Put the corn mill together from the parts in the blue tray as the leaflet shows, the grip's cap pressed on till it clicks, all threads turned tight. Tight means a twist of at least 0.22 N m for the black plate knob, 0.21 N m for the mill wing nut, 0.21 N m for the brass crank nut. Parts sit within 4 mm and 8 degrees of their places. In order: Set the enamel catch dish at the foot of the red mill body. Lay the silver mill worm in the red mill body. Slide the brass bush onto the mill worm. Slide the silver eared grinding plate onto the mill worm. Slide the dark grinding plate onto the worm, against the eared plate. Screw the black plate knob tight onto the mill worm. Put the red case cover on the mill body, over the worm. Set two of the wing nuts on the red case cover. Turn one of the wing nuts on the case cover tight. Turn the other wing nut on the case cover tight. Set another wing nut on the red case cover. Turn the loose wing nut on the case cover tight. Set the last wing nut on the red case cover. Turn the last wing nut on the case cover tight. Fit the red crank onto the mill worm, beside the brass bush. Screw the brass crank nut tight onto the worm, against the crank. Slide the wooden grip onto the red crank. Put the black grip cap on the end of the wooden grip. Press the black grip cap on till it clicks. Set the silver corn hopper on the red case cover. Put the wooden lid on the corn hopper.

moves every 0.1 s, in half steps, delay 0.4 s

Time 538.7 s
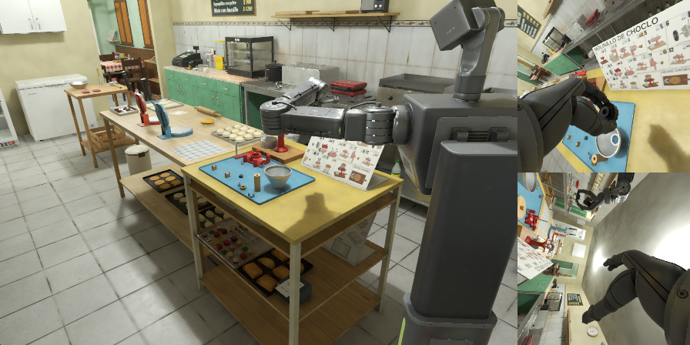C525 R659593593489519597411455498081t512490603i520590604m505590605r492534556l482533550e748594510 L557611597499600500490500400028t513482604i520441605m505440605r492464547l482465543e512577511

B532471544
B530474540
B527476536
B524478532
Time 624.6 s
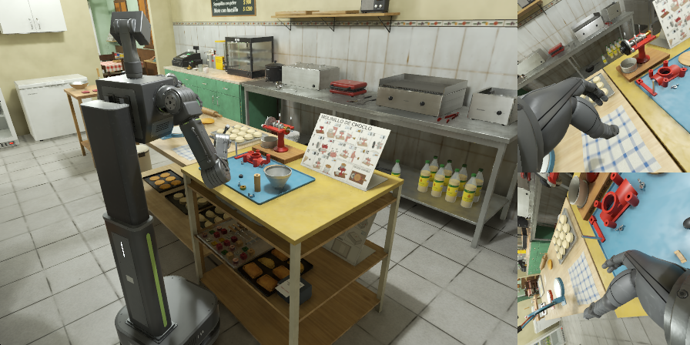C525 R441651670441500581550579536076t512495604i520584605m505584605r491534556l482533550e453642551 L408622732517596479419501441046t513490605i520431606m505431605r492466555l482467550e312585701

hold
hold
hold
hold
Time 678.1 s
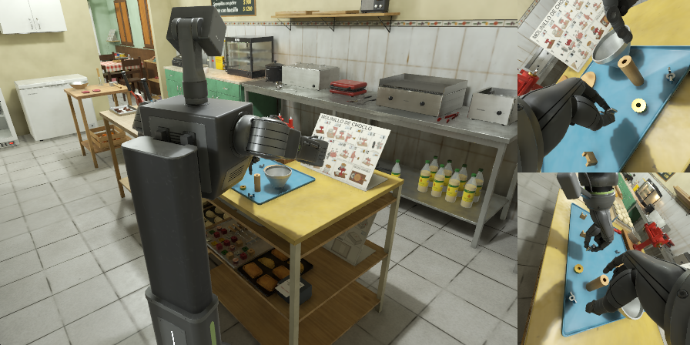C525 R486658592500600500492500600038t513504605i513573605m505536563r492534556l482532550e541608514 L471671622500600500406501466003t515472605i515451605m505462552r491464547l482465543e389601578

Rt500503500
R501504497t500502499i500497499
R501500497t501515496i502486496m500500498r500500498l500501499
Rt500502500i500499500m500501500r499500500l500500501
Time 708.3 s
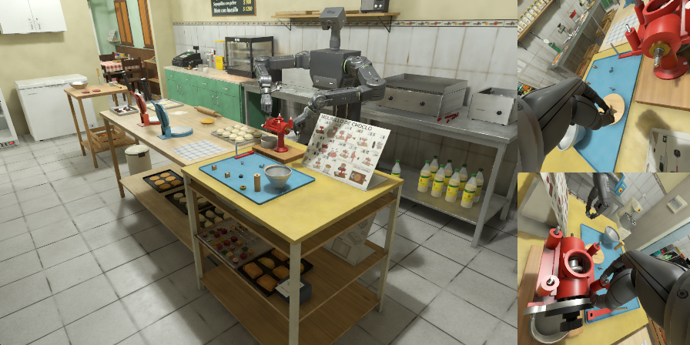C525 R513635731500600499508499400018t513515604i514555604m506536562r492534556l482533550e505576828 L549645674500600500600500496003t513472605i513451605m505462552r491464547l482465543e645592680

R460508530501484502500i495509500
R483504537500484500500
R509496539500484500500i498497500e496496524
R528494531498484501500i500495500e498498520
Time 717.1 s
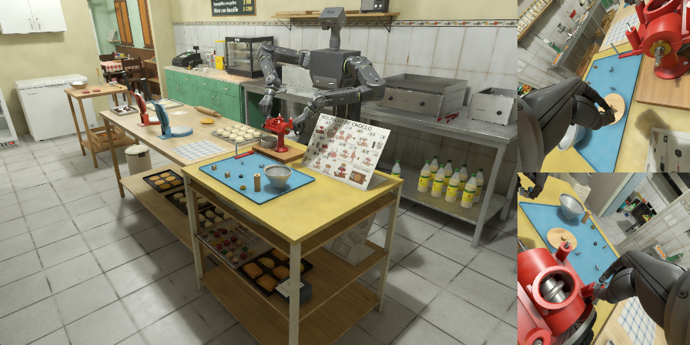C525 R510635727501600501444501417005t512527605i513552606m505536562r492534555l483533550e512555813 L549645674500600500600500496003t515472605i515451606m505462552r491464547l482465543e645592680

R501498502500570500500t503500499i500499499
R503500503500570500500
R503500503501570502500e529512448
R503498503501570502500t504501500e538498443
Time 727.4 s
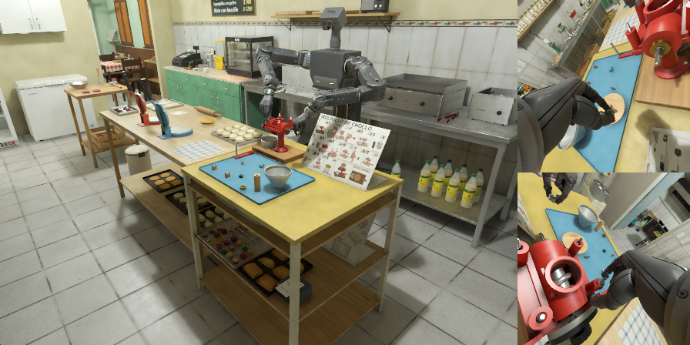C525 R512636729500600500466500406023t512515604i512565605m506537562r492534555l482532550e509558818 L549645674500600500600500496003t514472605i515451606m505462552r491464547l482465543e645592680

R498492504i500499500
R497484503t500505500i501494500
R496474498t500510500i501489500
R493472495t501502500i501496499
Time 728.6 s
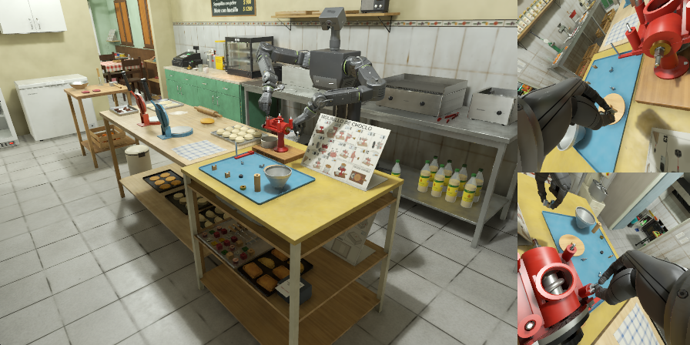C525 R510631727501600500465500406000t514533601i515545602m506537560r492534552l482533548e510556818 L549645674500600500600500496003t514472605i515451606m505462552r491464547l482465543e645592680

R501500504500498500500t500504499i500496499m499500500r500500499l500500499
R501500504500492500500t499497501i499504501m500500501r500500501l500500501
R501500504500484500500m500500501
R500498503498476501500e498502501
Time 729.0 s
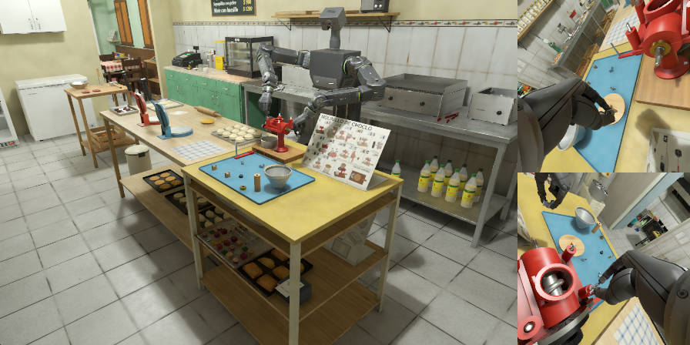C525 R510631726500600500465500406000t513530603i514549604m506536561r492534555l482533549e510556817 L549645674500600500600500496003t514472605i515451606m505462552r491464547l482465543e645592680

R503498503500466500500
R501498504500460500500
R501500504499456498500
R500500503497454500500
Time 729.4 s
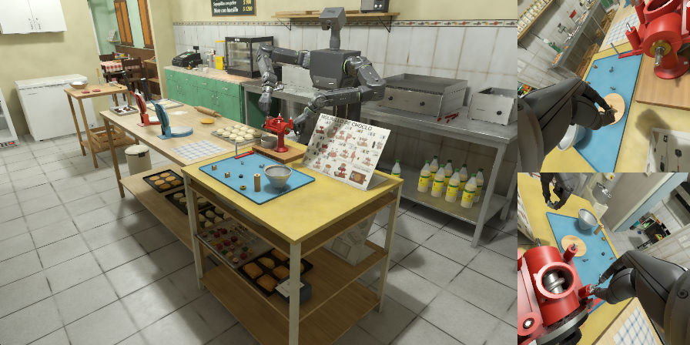C525 R510631727500600500471500404004t512528604i513552605m505536562r492534555l482533550e510556818 L549645674500600500600500496003t514472605i515451606m505462552r491464547l482465543e645592680

R500500503498454501500
R501498504498454501500
R501498504500452500500
R503500503500452500500
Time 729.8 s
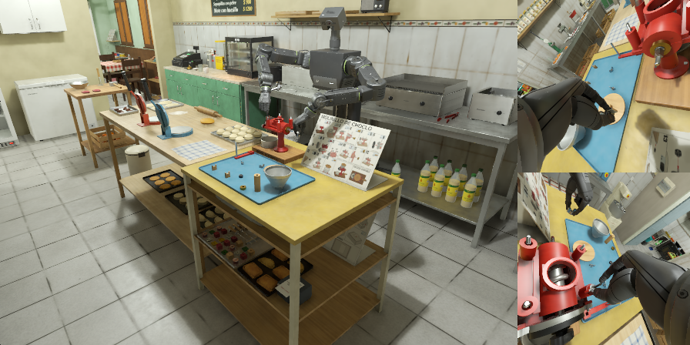C525 R510631727501600500496500400005t512527604i513552605m505536563r492534556l482533550e508560820 L549645674500600500600500496003t514472605i515451606m505462552r491464547l482465543e645592680

R503500503499452498500
R503500503497454500500
R501502504498460501500
R501506504498468501500e503522482
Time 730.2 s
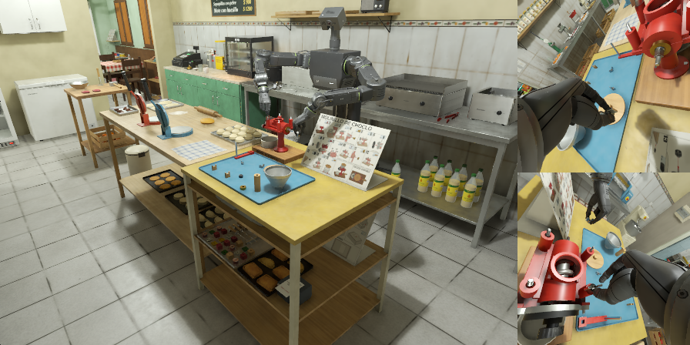C525 R510631727500600500523500403005t512527604i513552605m505536563r492534556l482533550e507568821 L549645674500600500600500496003t514472605i515451606m505462552r491464547l482465543e645592680

R503512503500480500500
R503518503
R503516503500496500500
hold
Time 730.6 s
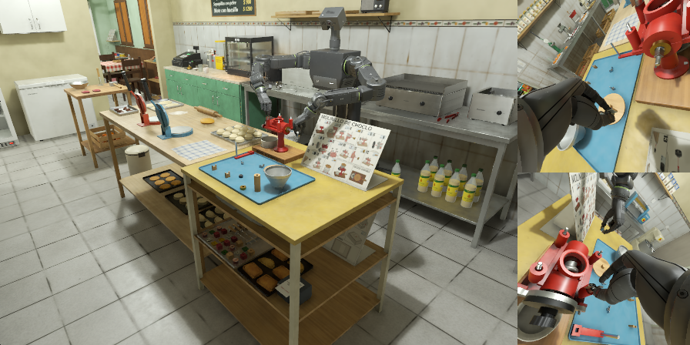C525 R510632727500600500544500410005t512527604i513552605m505536563r492534556l482533550e507573820 L549645674500600500600500496003t514472605i515451606m505462552r491464547l482465543e645592680

hold
hold
hold
hold
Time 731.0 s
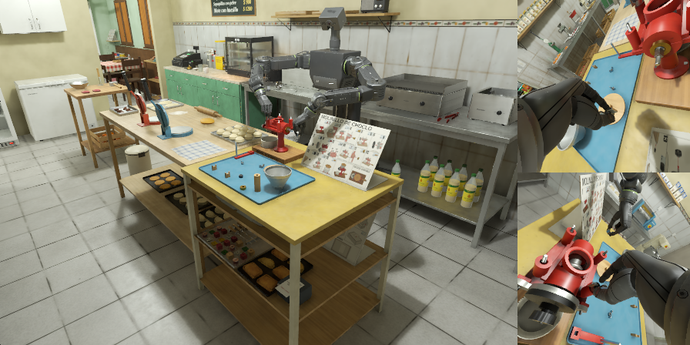C525 R510634727500600500550500413005t512527604i513552605m505536563r492534556l482533550e507576818 L549645674500600500600500496003t514472605i515451606m505462552r491464547l482465543e645592680

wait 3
R503498503500522500500
R501498502500542500500
R501498504500558500500
R503498503498564501500e503438503
R503498503498566501500
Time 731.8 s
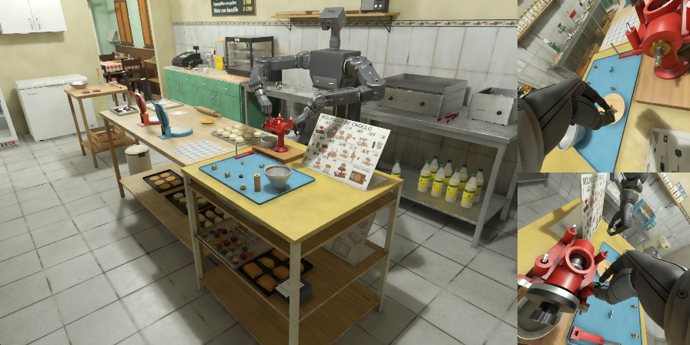C525 R510635727500600500547500412005t512527604i513552605m505536563r492534556l482533550e507576818 L549645674500600500600500496003t514472605i515451606m505462552r491464547l482465543e645592680

R503498503497566500500
R503498503499566498500e516438482
R503498503499566498500e513462481
R503498503500566500500
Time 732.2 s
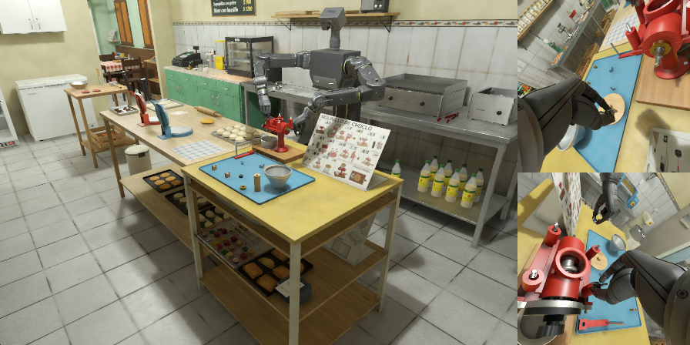C525 R510635727500600500519500402005t512527604i513552605m505536563r492534556l482533550e507570820 L549645674500600500600500496003t514472605i515451606m505462552r491464547l482465543e645592680

R500498503500566500500t501500500
R500496503498568501500i500499500
R500496503497568500500t504500500
R500498503497568500500i499498500e512502467
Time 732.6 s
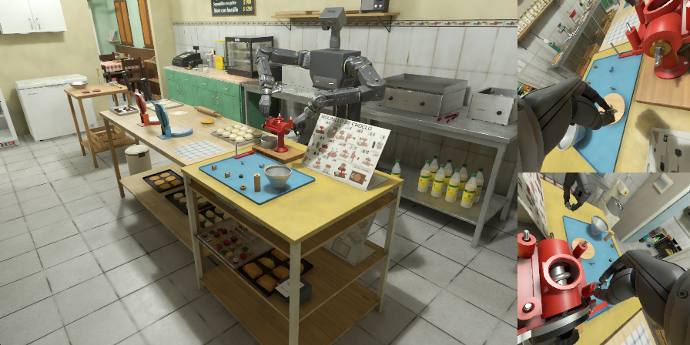C525 R510635727500600500481500402005t511527604i513553605m505536563r492534556l482533550e509559818 L549645674500600500600500496003t514472605i515451606m505462552r491464547l482465543e645592680

R500498503500566500500t507501501
R499498506500568500500
R499498506500566500500t509502500
R499498506500554500500t510503500
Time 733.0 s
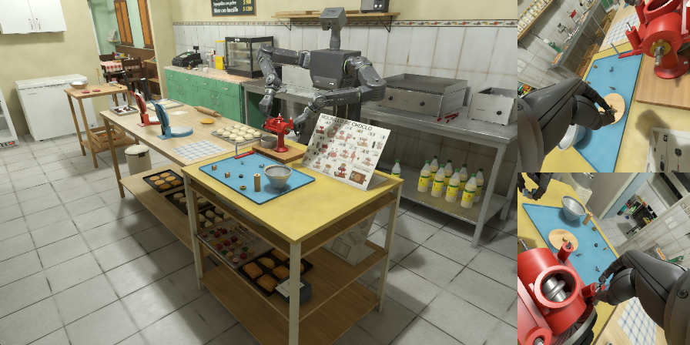C525 R511635726500600500446500416007t508525604i514553606m505536563r492534556l482533550e510558815 L549645674500600500600500496003t514472605i515451606m505462552r491464547l482465543e645592680

R499498506500540500500t512503500i498499499
R501498507501530502500t514503500
R499498506500494500500t515504499
Rt516504499
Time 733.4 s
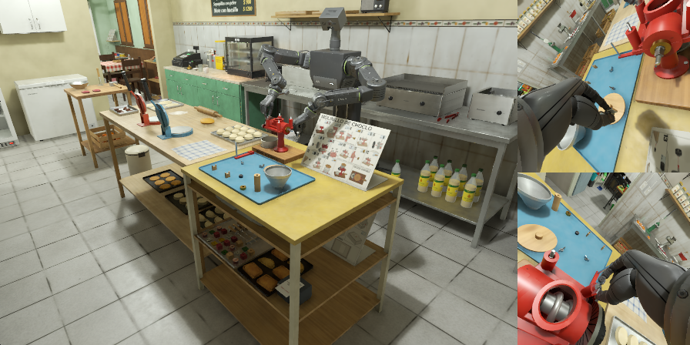C525 R511635726500600500419500442007t506525604i514552606m505536563r492534556l482533550e513558809 L549645674500600500600500496003t514472605i515451606m505462552r491464547l482465543e645592680

Rt517504499i497499499
Rt517505499
Rt517505499i497498499
Rt518505499 L501498504
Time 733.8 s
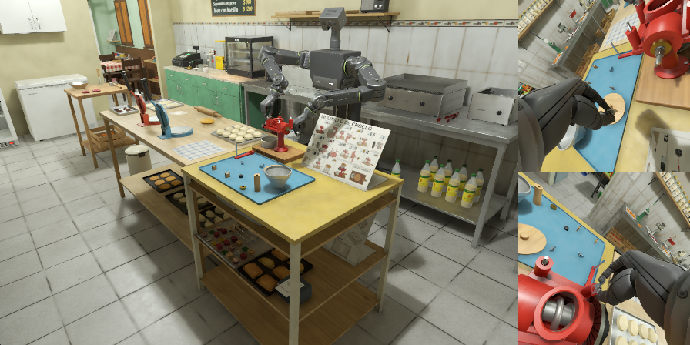C525 R510635726500600500414500449007t507525604i514552605m505536563r492534556l482533550e514559806 L549645674500600500600500496003t514472605i515451606m505462552r491464547l482465543e645592680

R501496504500498500500t518506498i497498499 L500494516500504500500
R501496504500494500500t519506498 L498488530500508500500
R501494504500486500500t519507498 L495476553500516500500
R501492504500476500500t512506499i498498499 L492468576500524500500
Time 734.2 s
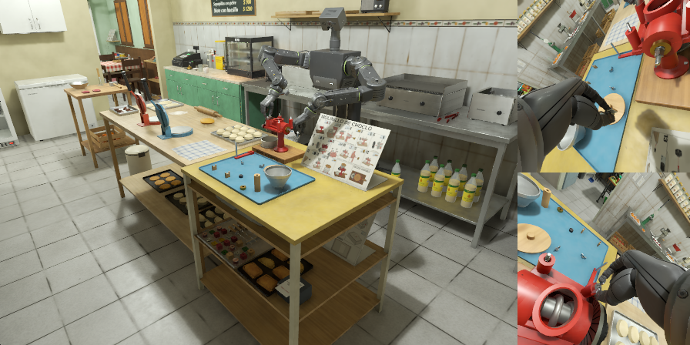C525 R510635726500600500416500446007t509525604i514553605m505536563r492534556l482533550e513559807 L549645674500600500600500496003t514472605i515451606m505462552r491464547l482465543e645592680

R501488504498468501500t506510498i501493498m500500499r500500499l500500499e494492518 L489458600503532500500
R501476507498466501500t504514496i502488496m500500497r500500497l501500498 L487452617503536500500
R493448516498476501500t503516495i502486495 L486448625503540500500
R480428532t503513496m500500497l501500498 L487448629503542500500
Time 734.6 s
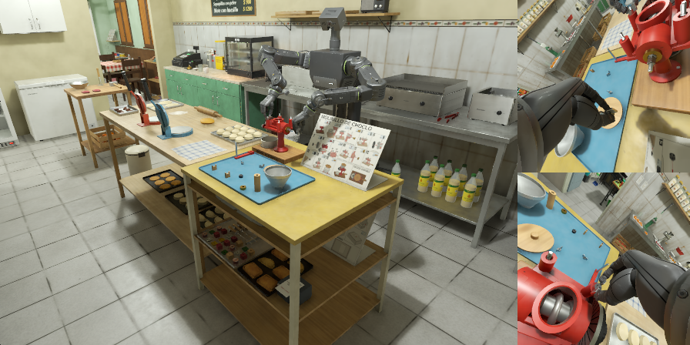C525 R510635726501600500421501439007t510525604i513553605m505536563r492534556l482533550e512559809 L548643681500600500599500488003t514472605i515451606m505462552r491464547l482465543e645591680

R458440563500496500500t501504499i500496499m500500497r500500498l501500498e487466570 L485446631503542500500
R442466584t500491503i499508503m500500502r500500502l500500501e483480586 L486448628503540500500
R437488590m500499503r500500502l500500502e483494589 L487458617503536500500
R441498582m500500504e486500581 L490474599502530499500
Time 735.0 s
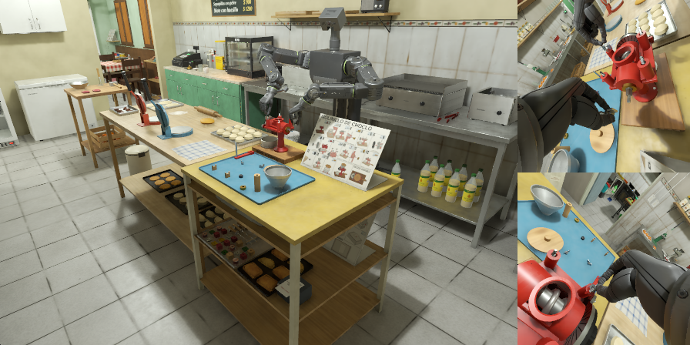C525 R510630727500600499431500428000t513535602i514544603m506537560r492534553l483533549e511557813 L546636697500600501595500470003t514472605i515451606m505462552r491464547l482465543e642591680

R457500561r500500502l500500501 L494496565500518500500
R473500543r500500501 L499512534
R488498523 L503514513500500503500
L505508503
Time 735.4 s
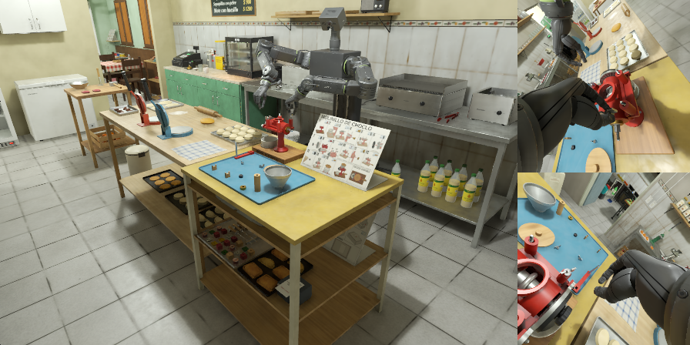C525 R499624741500600499431499427003t513528605i513551605m506536562r492534554l482533549e508552830 L543628720501600502585500448003t514472605i515451606m505462552r491464547l482465543e632590681

hold
L503500500500500500500
hold
hold
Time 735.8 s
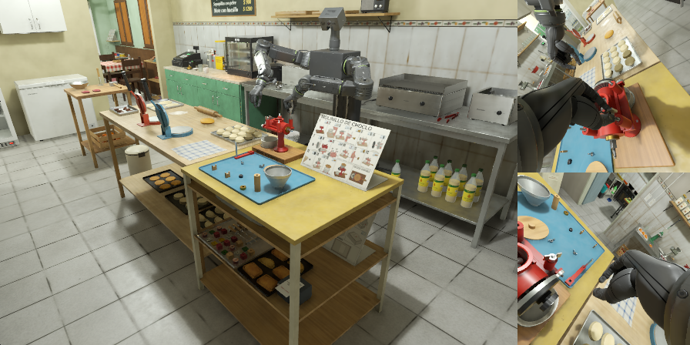C525 R495624747500600499431500427005t513527605i513552605m506537562r492534555l482533550e508553835 L543629724500600502584501446003t514472605i515451606m505462552r491464547l482465543e630591681

L501500502498500501500
L503502500498500504500
L502504499497500505500
L503508497496500508500
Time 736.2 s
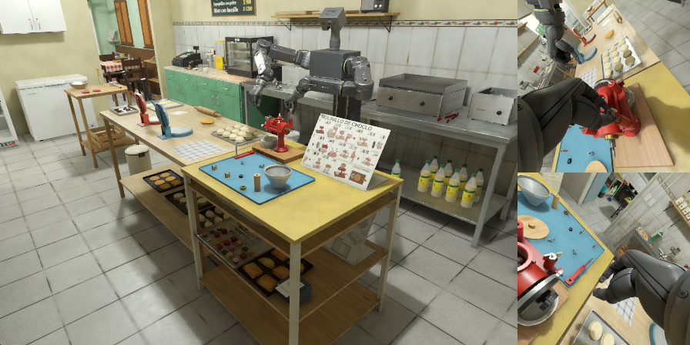C525 R495624747500600499431500427005t513527605i513552605m506537562r492534555l482533550e508553835 L543630724500600502584501446003t514472605i515451606m505462552r491464547l482465543e630591681

L503510497496500508500
L502512499e504500499
L503514500
L501514502
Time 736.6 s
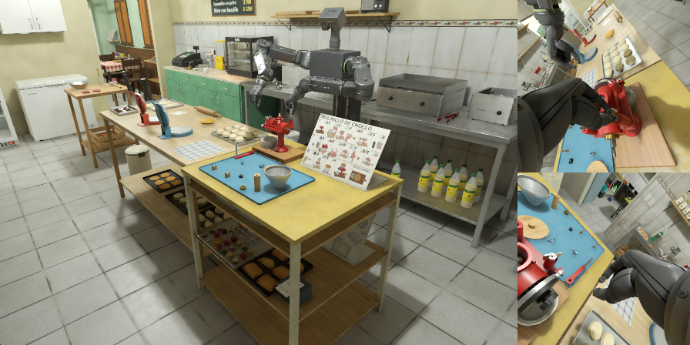C525 R495624747500600499431500427005t513527605i513552605m506537562r492534555l482533550e508553835 L543630723498600500584502446003t514472605i515451606m505462552r491464547l482465543e631591681

L501514502
L501514502
L501514502
L501514502
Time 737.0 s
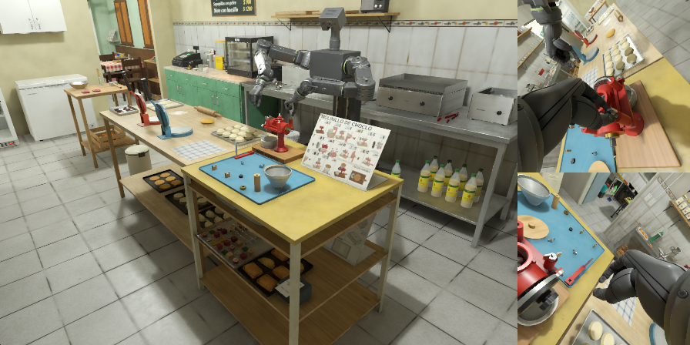C525 R495624747500600499431500427005t513527605i513552605m506537562r492534555l482533550e508553835 L543632723495600499584504446003t514472605i515451606m505462552r491464547l482465543e632592681

L501510502
hold
hold
Lt501490497i500511496
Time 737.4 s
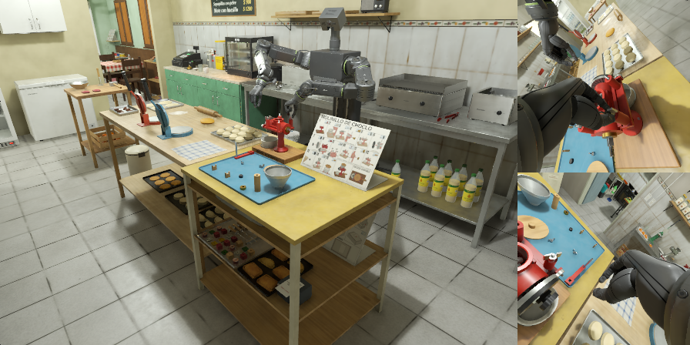C525 R496624747500600499431500427005t513527605i513552605m506537562r492534555l482533550e508553835 L543635723495600499584504445003t514472605i515451606m505462552r491464547l482465543e633593681

Lt500498499i500503499
Lt500501500i500499500
Lt500501500i501498500
Lt500501500i500498500
Lt500502500i500498500
Lt500506500i500494500m500501502r500500501l500500501
Lt499510500i499489500m500500505r500503503l501502503
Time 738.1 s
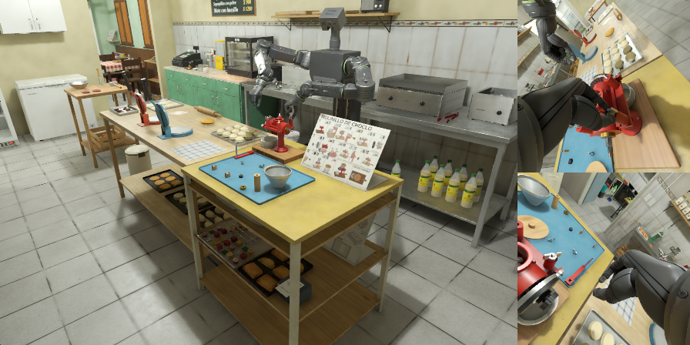C525 R495624747500600499431500427005t513527605i513552605m506537562r492534555l482533550e508553835 L543636723495600499584504445005t515474605i514450606m505462552r491464547l482465543e633593681

Lt499509500i499490500m500500505r500501504l500501503
Lt499506499m500500505r500501503l501502504
Lt499502499m500500504r500499504l500501504
Li499499500m500501504r500501504
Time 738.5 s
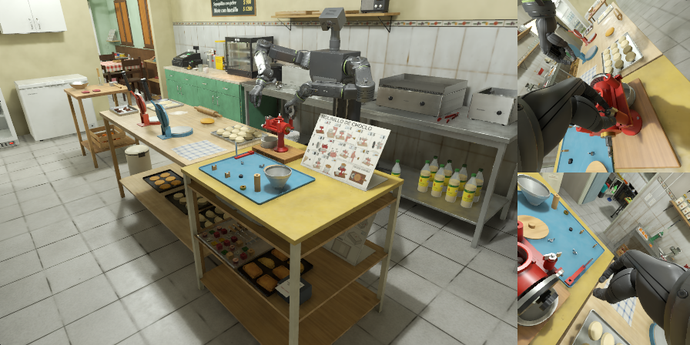C525 R495624747500600499431500427005t513527605i513552605m506537562r492534555l482533550e508553835 L543636723495600499584504446011t515478605i514445606m505463553r491464547l482465543e633593681

Lr500501504l500500502
Lr500500502
Lm500500501r500500501l500500501
hold
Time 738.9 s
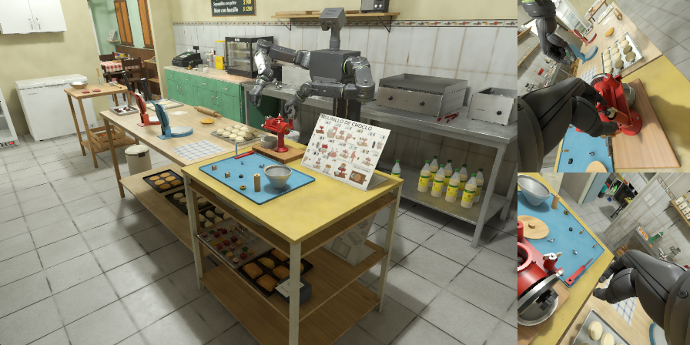C525 R495624747500600499431500427005t513527605i513552605m506537562r492534555l482533550e508553835 L543636723495600499584504446022t513485604i513437606m505463560r491465552l482467548e633593681

hold
L504498502499500498500
L504498502500500497500
L506496501499500496500
L507496499501500494500
L509496498
L509496498502500496500
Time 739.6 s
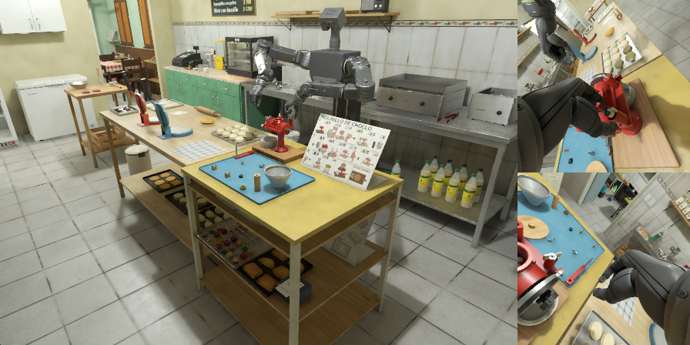C525 R495624747500600499431500427005t513527605i513552605m506537562r492534555l482533550e508553835 L543636723496600499584503445022t513484604i513436606m505464562r492466555l482467550e632593681

L509494498
L514494501500498497500
L522496511500494497500
L531498516500488497500
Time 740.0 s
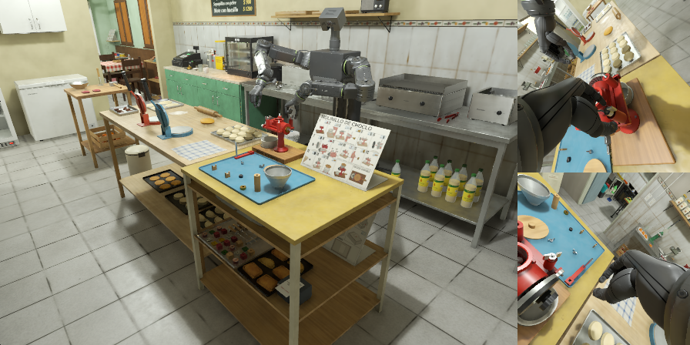C525 R495624747500600499431500427005t513527605i513552605m506537562r492534555l482533550e508553835 L544636722498600499584501446022t513484604i513436606m505464562r492466555l482467550e633593681

L537500514500486500500
L539500504500484500500
L535500492500484500500
L528498480500484500500
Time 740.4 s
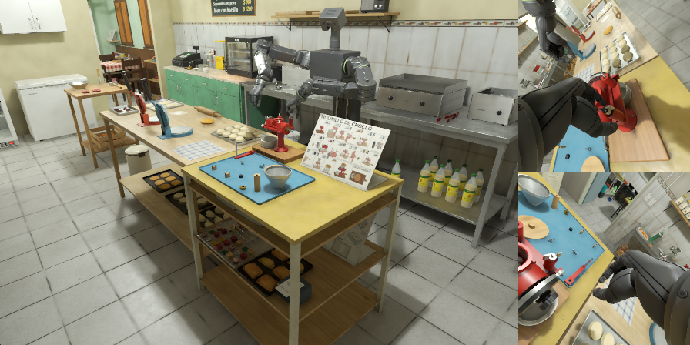C525 R495624747500600499431500427005t513527605i513552605m506537562r492534555l482533550e508553835 L546635723500600500585500447022t513484604i513436606m505464562r492466555l482467550e634592681

L516498472500484500500i500503499
L503500469500484500500i500505499
L489500470500482500500i500506499
L477500478499482498500
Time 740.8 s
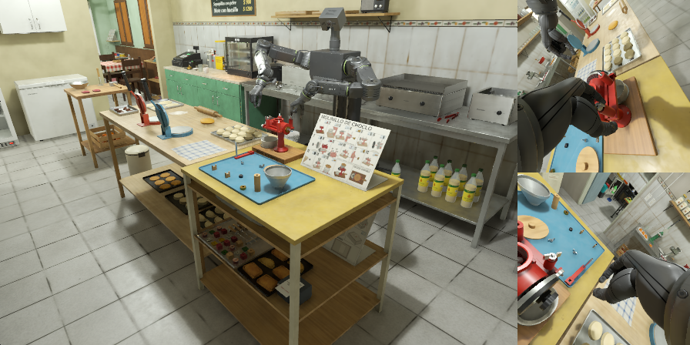C525 R495624747500600499431500427005t513527605i513552605m506537562r492534555l482533550e508553835 L552635722500600500590500456024t513484604i512432606m505463562r492466555l482467550e641592680

L467502488499482498500
L464502501499484498500
L466502515500484500500i498497500
L474502529500484500500i498495500
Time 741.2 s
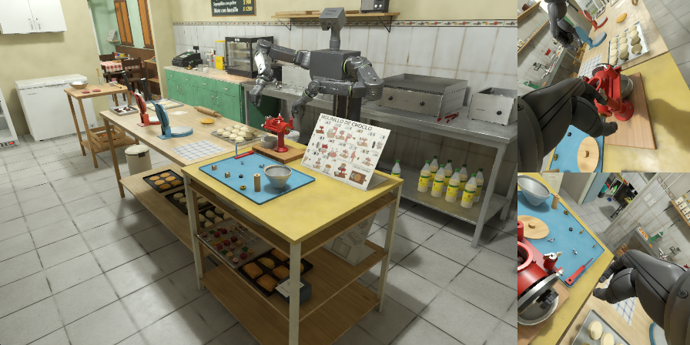C525 R496624747500600499431500427005t513527605i513552605m506537562r492534555l482533550e508553835 L552635718500600500594500465021t513485604i514439605m505463562r492466555l482467550e642591680

L487500541500482500500i499493501
L504500546500482500500i499493501
L518498544500484500500i500494501
L529500536500484500500
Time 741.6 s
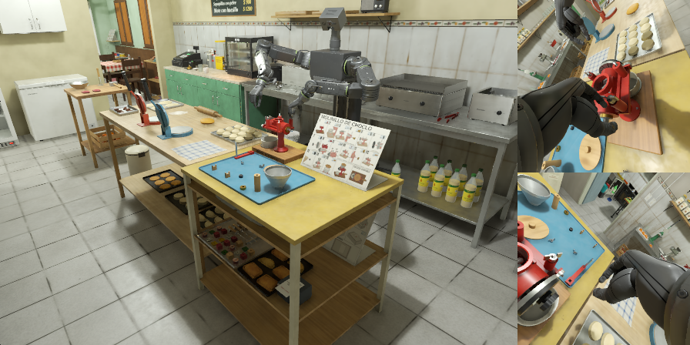C525 R496624746500600499431500427005t513527605i513552605m506537562r492534555l482533550e508553835 L547635718500600500596500473019t513485604i513442604m505463562r492466555l482467550e638592681

L536500522500484500500e514498499
L538500508500484500500i502502500
L536500494500484500500i502505500
L527498483500484500500i502508500
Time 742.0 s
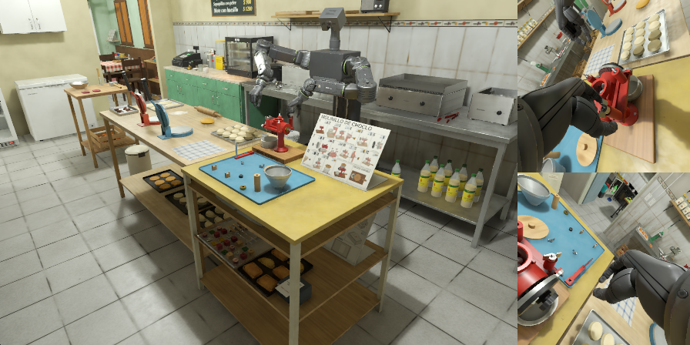C525 R495624747500600499431500427005t513527605i513552605m506537562r492534555l482533550e508553835 L547635724500600500599500483024t513485604i511433605m505463562r492466555l482467550e635594681

L516498472500484500500i501510499
L502500467499484498500i500511499
L487500469499484498500i499509499
L475502476500484500500i499506499
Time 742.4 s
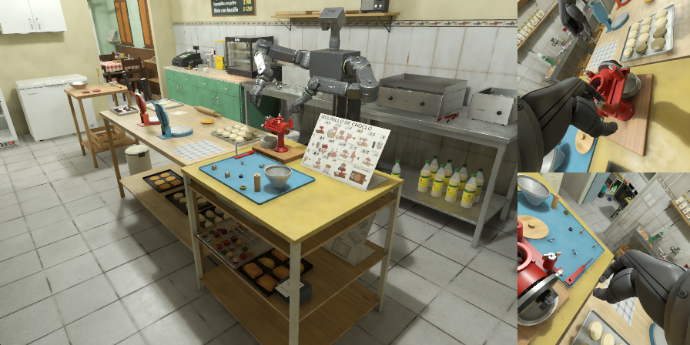C525 R495624747501600499431500427005t513527605i513552605m506537562r492534555l482533550e508553835 L552635725500600500600500492026t513485604i513428606m505463562r492466555l482467550e638594681

L466504487500482500500
L464504501500482500500i498498500
L467502517500482500500i498494501
L474502532500482500500i498491502
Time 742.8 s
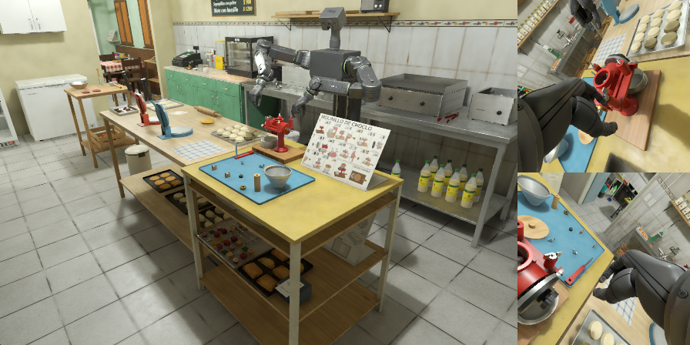C525 R496624747500600499431500427005t513527605i513552605m506537562r492534555l482533550e508553835 L553635721500600500600500501020t513485604i515441605m505463562r492466555l482467550e640593681

L486500540499484498500i498490502e454498507
L501500546499484498500i499490501e461488503
L515500544499484498500i500494500e470476498
L526498538500484500500e482474497
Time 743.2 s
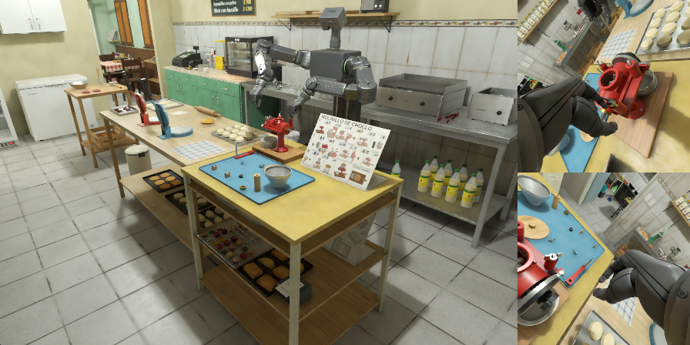C525 R496624746500600499431500427005t513527605i513552605m506537562r492534555l482533550e508553835 L547635721500600500599500511018t513485604i513444604m505463562r492466555l482467550e635595682

L533498522500484500500i501501500e496476495
L535498508500484500500i502505501e508480494
L532500492500484500500i502508501e515482493
L526500481500484500500i502510500e516478492
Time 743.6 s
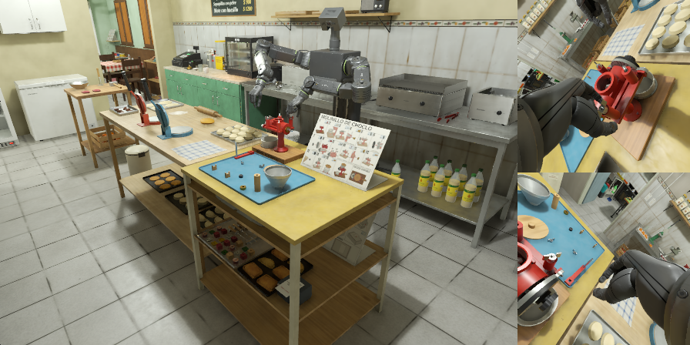C525 R495624747500600499431500427005t513527605i513552605m506537562r492534555l482533550e508553835 L548635727500600500598500522026t513485604i511429605m505463562r492466555l482467550e628593682

L514500470499484498500i500512499e515476490
L504500463499482498500i499512499e505470493
L488500466502482499500i499507499e487464497
L476502473502482499500e474466500
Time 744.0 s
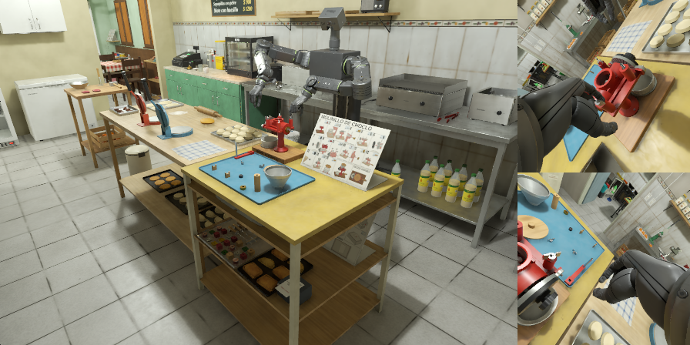C525 R495624747501600499431500427005t513527605i513552605m506537562r492534555l482533550e508553835 L552635728500600500596500530026t513485604i514428606m505463562r492466555l482467550e629590682

L466502487500482500500i498498500e455464505
L462502500499482498500i497495501e444466510
L464502516499482498500i497491501e437470515
L473500530500484500500i498490501e437466518
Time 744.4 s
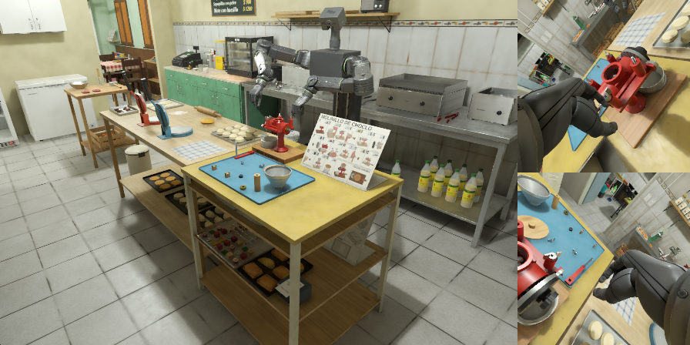C525 R496624747500600499431500427005t513527605i513552605m506537562r492534555l482533550e508553835 L552635724500600500592500538019t513485604i515444605m505463562r492466555l482467550e630586681

L486500543500484500500i499490501e438464519
L500500547500484500500i499495500e444470520
L513498544500484500500i500497500e456466518
L525498534500484500500i501501500e466454515
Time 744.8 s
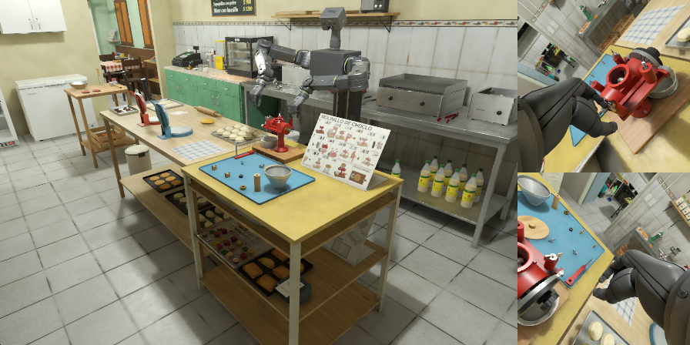C525 R496624746500600499431500427005t513527605i513552605m506537562r492534555l482533550e508553835 L547636723500600500588500548020t513485604i512441605m505463562r492466555l482467550e623580682

L531498519499486498500i501504500e476452515
L534498503499484498500i502507500e488454510
L532498489499484498500i502510500e501464504
L528494480500484500500i500511500e508470501
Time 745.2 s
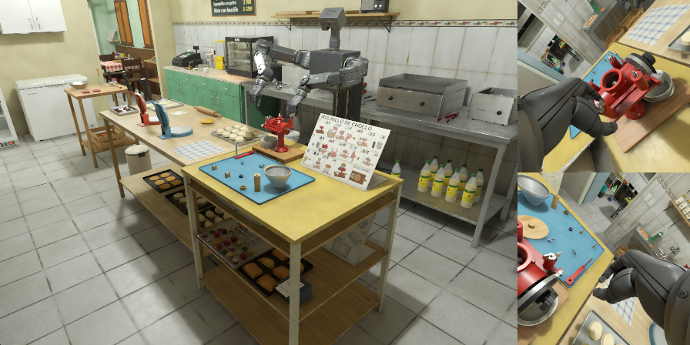C525 R495624747500600499431500427005t513527605i513552605m506537562r492534555l482533550e508553835 L546636730500600500583500556026t513485604i511429605m505463562r492466555l482467550e614575685

L520484481i499511499e512468498
L509476485t500498500i498503499e505462503
L486476480t500492500i498503500e498456510
L464480475t500489500i499502500e490456513
